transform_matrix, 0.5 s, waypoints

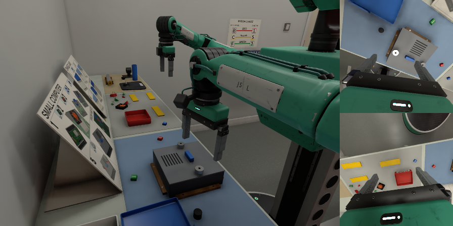R 416 -459 228, 0 0 -100, 0 100 0, 110. L 501 64 146, 2 -1 -100, 27 -96 2, 110. Base. Camera 735 456 430, -32 -86 -40, -94 34 1
right matrix: -1.000 0.000 -0.002 0.416 0.000 1.000 0.002 -0.459 0.002 0.002 -1.000 0.228; gripper: 0.110
left matrix: 0.964 0.265 0.019 0.501 0.265 -0.964 -0.015 0.064 0.015 0.019 -1.000 0.146; gripper: 0.110
base: 0.000 0.000 0.000

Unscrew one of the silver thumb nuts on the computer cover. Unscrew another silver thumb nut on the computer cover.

right matrix: -1.000 0.000 -0.001 0.416 0.000 1.000 0.001 -0.459 0.001 0.001 -1.000 0.227
left matrix: 0.959 0.282 0.005 0.497 0.282 -0.959 0.001 0.067 0.005 0.001 -1.000 0.146
